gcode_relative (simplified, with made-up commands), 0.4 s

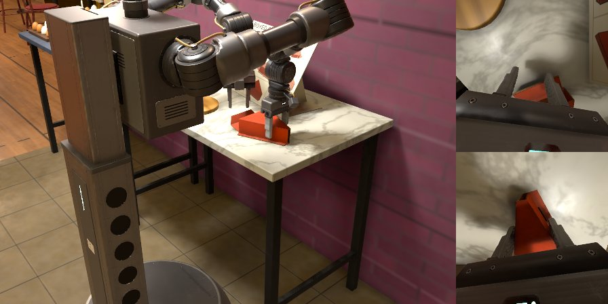R 459 -111 827, -1 3 -100, -100 -6 1, 61. L 461 90 861, 7 10 -99, 81 -59 0, 50. Base. Camera -537 -1165 1497, 53 71 -46, 79 -61 -2

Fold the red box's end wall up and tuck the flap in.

T1 G91 G1 X0.0 Y0.0 Z0.0 A0.0 B0.0 C0.0 S56.4
T2 G91 G1 X1.8 Y6.5 Z-12.9 A-0.6 B-1.8 C9.6 S50.3
